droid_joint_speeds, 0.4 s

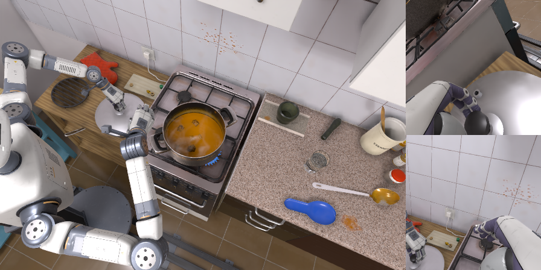R joints 94 41 -73 118 89 -48 49, 459 37 434, -14 53 -84, 75 61 26, 96, tips 15 -12 123, 21 106 124, 4 106 125, -13 107 122, -28 104 102. L joints 76 86 -106 106 116 -36 -60, 418 377 81, 0 1 -100, -53 85 1, 34, tips 15 -21 124, 24 -70 125, 5 -70 125, -10 -43 56, -22 -42 51. Torso joints 665. Base. Camera 427 -516 1326, 24 38 -89, 89 -46 5

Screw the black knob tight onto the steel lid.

[-0.01, 0.01, 0.00, 0.01, -0.01, 0.01, 0.00, 0.00, 0.000, 0.000, 0.000, 0.000, 0.000, 0.000, 0.000, 0.000, 0.000, 0.000, 0.000, 0.000, 0.000, 0.000, 0.000, 0.20, -0.52, -0.11, -0.60, 0.38, -1.20, -1.68, 0.80, -0.003, 0.000, -0.002, 0.000, 0.000, 0.000, 0.000, 0.000, 0.000, 0.000, 0.000, 0.000, 0.000, 0.000, 0.000, 0.004, 0.000, 0.000, 0.000]
